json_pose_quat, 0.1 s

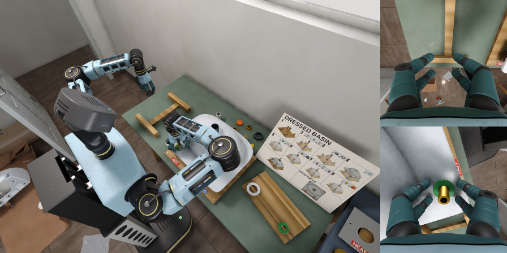R 339 15 137, 1 0 -100, -91 41 0, 47, tips 19 -32 131, 19 31 131, -19 31 131, -19 -31 131. L 414 371 249, 0 0 -100, 2 -100 0, 35, tips 19 25 131, 19 -25 131, -19 -25 131, -19 25 131. Base. Camera 91 -445 1013, 35 47 -81, 74 -67 -7
{"right": {"position": [0.339, 0.015, 0.137], "rotation": [0.002, -0.541, 0.841, -0.002], "gripper": 0.047, "thumb": [0.019, -0.032, 0.131], "index": [0.019, 0.031, 0.131], "middle": [-0.019, 0.031, 0.131], "ring": [-0.019, -0.031, 0.131]}, "left": {"position": [0.414, 0.371, 0.249], "rotation": [0.002, 1.000, 0.008, 0.000], "gripper": 0.035, "thumb": [0.019, 0.025, 0.131], "index": [0.019, -0.025, 0.131], "middle": [-0.019, -0.025, 0.131], "ring": [-0.019, 0.025, 0.131]}, "base": [0.000, 0.000, 0.000]}

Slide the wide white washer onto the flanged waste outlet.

{"right": {"position": [0.341, 0.012, 0.171], "rotation": [0.002, -0.543, 0.840, -0.002], "gripper": 0.066, "thumb": [0.019, -0.042, 0.131], "index": [0.019, 0.041, 0.131], "middle": [-0.019, 0.041, 0.131], "ring": [-0.019, -0.041, 0.131]}, "left": {"rotation": [0.001, 1.000, 0.008, 0.000]}}
